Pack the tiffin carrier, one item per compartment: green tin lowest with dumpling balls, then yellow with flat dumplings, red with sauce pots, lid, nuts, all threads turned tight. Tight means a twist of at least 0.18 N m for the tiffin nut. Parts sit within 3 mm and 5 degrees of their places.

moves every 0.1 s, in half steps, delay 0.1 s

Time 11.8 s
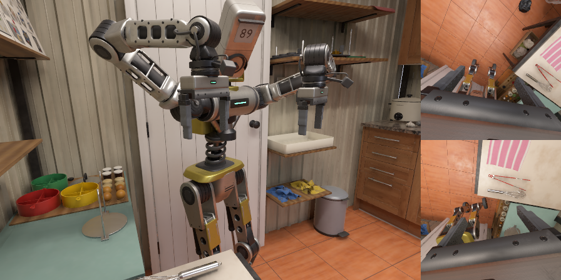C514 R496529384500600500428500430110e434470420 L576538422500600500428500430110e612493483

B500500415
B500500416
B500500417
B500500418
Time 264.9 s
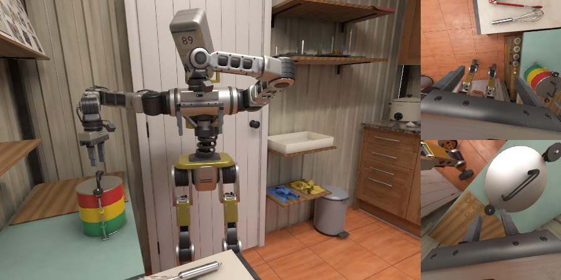C514 R393574462500600500489500401041e368511529 L494538425500600500400500491110e561493449

R500526504
R500508500
hold
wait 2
R501510498
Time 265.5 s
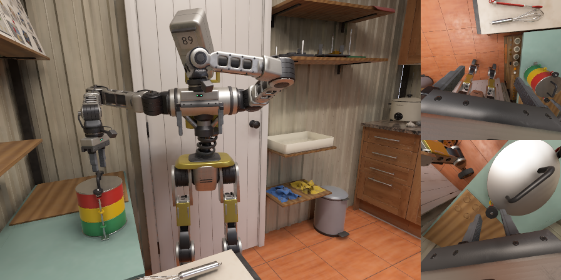C514 R393578463500600500489500401041e368511530 L494538424500600500400500491110e561493449

R499522497
R499524497
R500522500500492500500
R500512500500456500500e499506497
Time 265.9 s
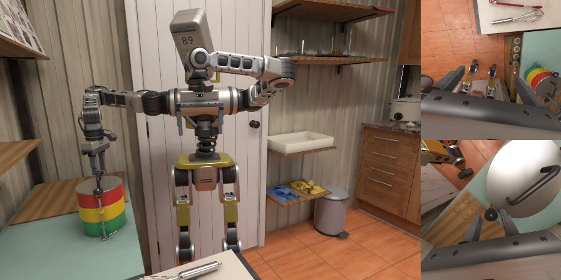C514 R393581462500600500489500401041e368510528 L494538424500600500400500491110e561493449

R500504500500418500500e500506496
R500500500500400500500
R500500500500402500500
R500500500500438500500
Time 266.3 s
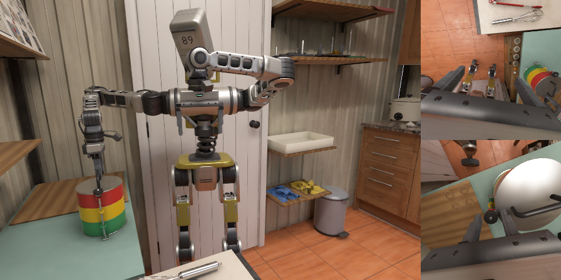C514 R393583462500600500539500408041e368511528 L494538424500600500400500491110e562493449

hold
hold
R500500500500500500480
hold
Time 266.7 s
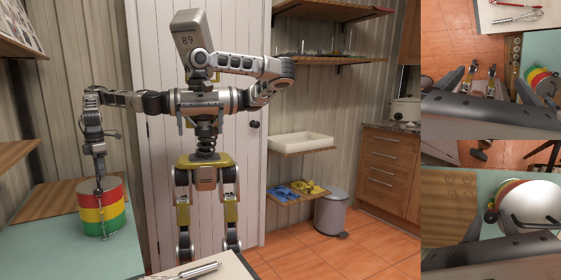C514 R393583462500600500563500422041e368510527 L494538424500600500400500491110e562493449

hold
hold
R500500500500500500493
R500500500500500500504
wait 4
R501500498500544500500e499508502
R501500498500586500500
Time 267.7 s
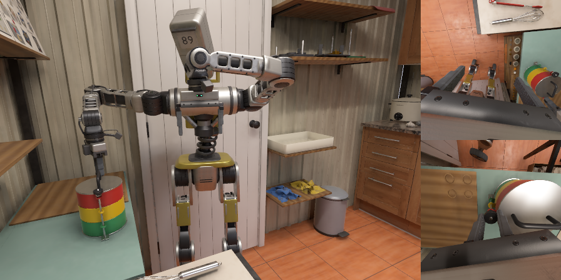C514 R393583462500600500553500415027e368511528 L494538424500600500400500491110e562493449

R500500500500602500500
R500500500500602500500
R500500500500602500500e500506500
R500500500500604500500
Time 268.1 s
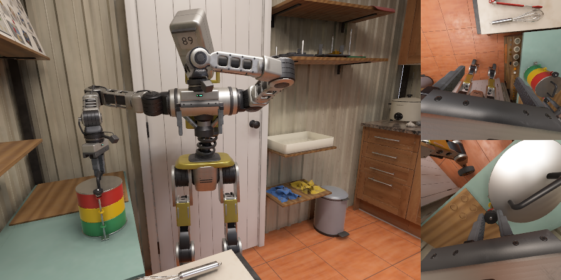C514 R393583462500600500480500402027e368511528 L494538424500600500400500491110e561493449

R500500500500604500500
R500500500500602500500
R500500500500602500500e500506500
R499500502500604500500
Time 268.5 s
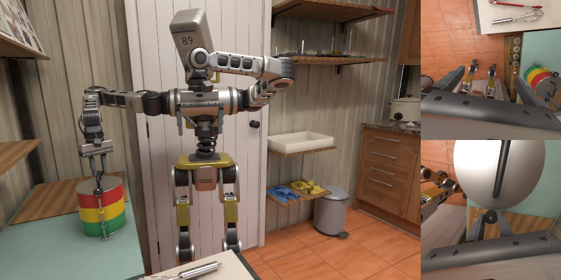C514 R393583462500600500423500436027e368511528 L494538424500600500400500491110e561493449

R501500503500604500500
R501500503500604500500
R502500501500604500500e500506500
R502500501500604500500
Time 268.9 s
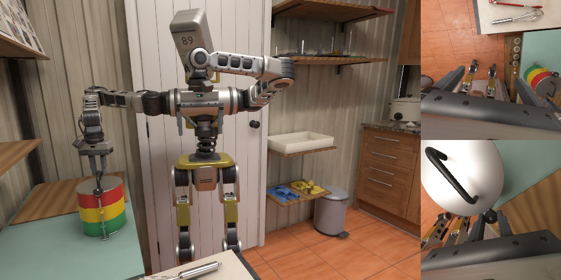C514 R393583462500600500402500518027e368512528 L494538424500600500400500491110e561493449

R502500501500602500500
R502500501500602500500
R500500500500604500500e500506500
R500498500500602500500
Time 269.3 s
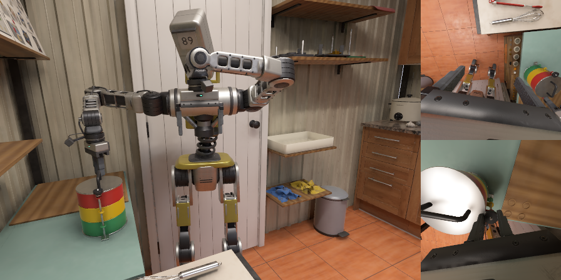C514 R393583462500600500433500575027e368511528 L494538424500600500400500491110e561493449

R500498500500584500500
R500498500500566500500
R501498498500556500500
R501498498500554500500e499506497
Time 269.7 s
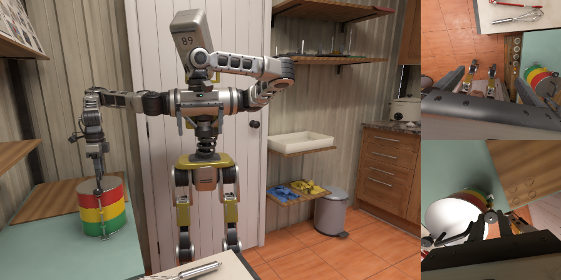C514 R393583463500600500485500599027e368512528 L494538424500600500400500491110e561493449

R499498497500556500500
R498498499500552500500
R498498499500534500500
hold
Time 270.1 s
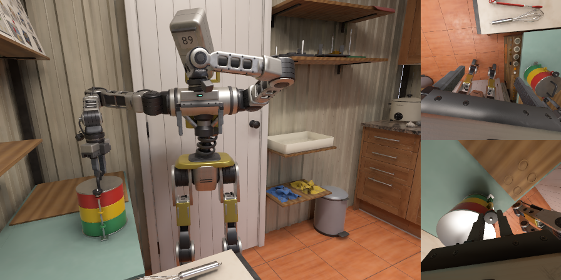C514 R393583463500600500520500598027e368512528 L494538424500600500400500491110e562493449

hold
R496498498500522500500
R496498498500538500500
R498498499499530502500
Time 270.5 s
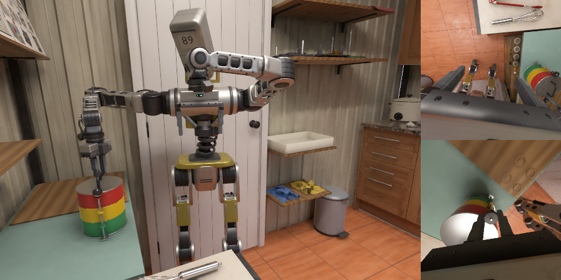C514 R393583463501600501535499594029e368512528 L494538425500600500400500491110e562493449

hold
hold
hold
R499498497500502500513
hold
